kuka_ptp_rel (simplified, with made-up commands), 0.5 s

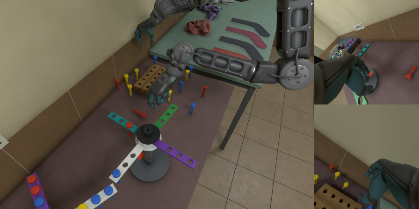R joints -30 12 -28 135 -41 -97 77, 282 -210 249, 0 0 -100, 57 -82 0, 60, tips 15 9 124, 21 84 125, 4 84 125, -12 85 122. L joints -4 35 -35 122 -6 -77 54, 404 194 219, -3 7 -100, -99 -14 2, 35, tips 15 -22 124, 23 -72 125, 6 -72 125, -10 -40 66. Torso joints 571. Base. Camera 669 667 797, -32 -59 -74, -89 46 2

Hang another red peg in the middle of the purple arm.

R: PTP_REL {A1 0.08, A2 -0.01, A3 0.06, A4 0.00, A5 0.04, A6 -0.02, A7 -0.07}
L: PTP_REL {A1 -4.08, A2 -10.93, A3 -0.47, A4 -14.85, A5 -8.58, A6 18.96, A7 16.82}
L: GRIP(35.6)
